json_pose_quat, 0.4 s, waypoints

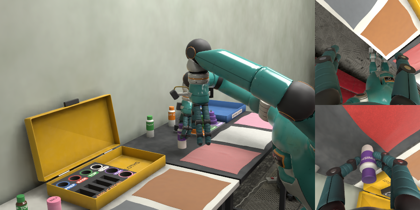R 479 -253 86, 17 3 -98, -12 99 1, 27, tips 0 -23 145, 12 19 146, -12 23 146. L 502 208 246, 0 0 -100, 0 -100 0, 126, tips 0 75 145, 12 -74 147, -12 -74 147. Base. Camera 708 1255 597, -8 -97 -24, -100 9 -3
{"right": {"position": [0.479, -0.253, 0.086], "rotation": [0.088, -0.060, 0.994, 0.009], "gripper": 0.027, "thumb": [0.000, -0.023, 0.145], "index": [0.012, 0.019, 0.146], "middle": [-0.012, 0.023, 0.146]}, "left": {"position": [0.502, 0.208, 0.246], "rotation": [0.000, 1.000, 0.000, 0.000], "gripper": 0.126, "thumb": [0.000, 0.075, 0.145], "index": [0.012, -0.074, 0.147], "middle": [-0.012, -0.074, 0.147]}, "base": [0.000, 0.000, 0.000]}

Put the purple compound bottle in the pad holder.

{"right": {"position": [0.480, -0.301, 0.126], "gripper": 0.012, "thumb": [0.000, -0.010, 0.141], "index": [0.012, 0.010, 0.144], "middle": [-0.012, 0.011, 0.143]}, "left": {"position": [0.502, 0.208, 0.247]}}
